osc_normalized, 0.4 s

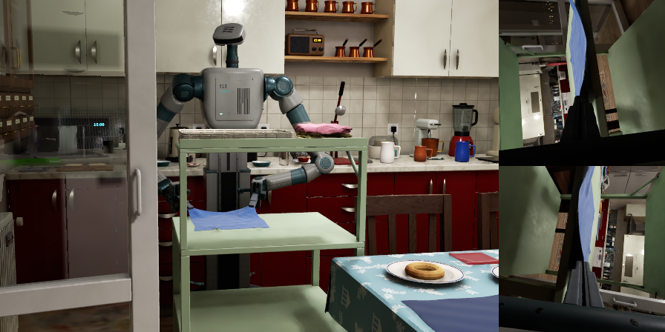R 415 -246 830, 91 36 -22, 24 0 97, 2. L 412 25 830, 92 -34 -22, -24 0 -97, 2. Base. Camera 2793 -467 1301, -97 20 -12, 20 98 1

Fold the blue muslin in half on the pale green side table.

[0.085, 0.016, 0.285, -0.001, 0.416, 0.004, 0.99, 0.088, 0.014, 0.286, -0.006, 0.421, -0.007, 0.98, 0.000, 0.000, 0.000]
